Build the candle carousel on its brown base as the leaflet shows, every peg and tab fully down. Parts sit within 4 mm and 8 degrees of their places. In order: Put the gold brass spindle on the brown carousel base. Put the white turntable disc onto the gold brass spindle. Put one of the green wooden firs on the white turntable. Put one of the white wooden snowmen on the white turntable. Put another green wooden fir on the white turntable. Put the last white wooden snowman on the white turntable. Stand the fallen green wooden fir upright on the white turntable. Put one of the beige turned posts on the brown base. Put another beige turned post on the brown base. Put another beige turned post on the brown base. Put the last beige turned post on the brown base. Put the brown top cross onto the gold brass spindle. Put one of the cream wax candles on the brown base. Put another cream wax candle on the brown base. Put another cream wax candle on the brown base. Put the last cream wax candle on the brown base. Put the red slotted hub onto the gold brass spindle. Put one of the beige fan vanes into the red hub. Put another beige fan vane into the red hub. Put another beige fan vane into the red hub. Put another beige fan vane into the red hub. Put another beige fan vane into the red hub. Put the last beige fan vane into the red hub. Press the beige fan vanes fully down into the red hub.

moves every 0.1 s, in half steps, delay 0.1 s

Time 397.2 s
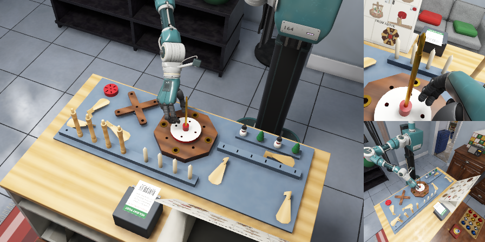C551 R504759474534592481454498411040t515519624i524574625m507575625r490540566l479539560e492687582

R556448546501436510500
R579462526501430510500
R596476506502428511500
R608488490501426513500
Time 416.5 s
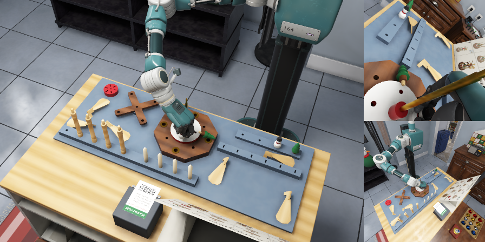C551 R506764457500600494582497443006t515535624i524553625m507559625r490543556l478541551e488694548

hold
hold
hold
Rt500510497m499490495
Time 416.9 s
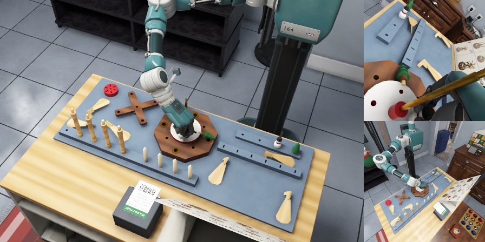C551 R506764457500600494582497443006t515535624i524553625m507559625r490543556l478541551e488694548

Rt500505499i500499500m500495498
Rt500499500i500501500m500501500
Rt500499500
Rt500499500i500502500m500502500
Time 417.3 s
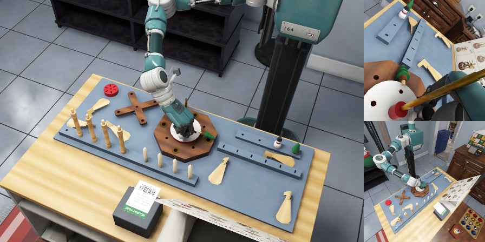C551 R506764457500600494582497443008t515533624i524554625m507560625r490543556l478541551e488694548

Rt500498500i500503500m500502500
Rt500496500i500505500m500504500
Rt500490500i500514500m500509500r500499504l500500503
R504498502t500492500m500507500l500499503
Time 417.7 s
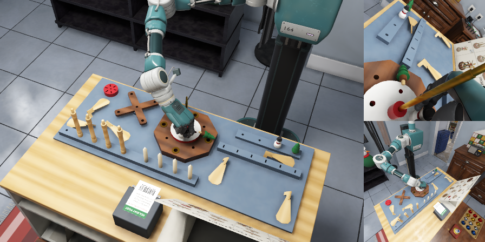C551 R506764457500600494582497443015t515530624i524558625m507563625r490543556l478541551e488694548

Rt500496500r500498507l501498506
Rr500499503l500499503
hold
Rr500500502l500500502
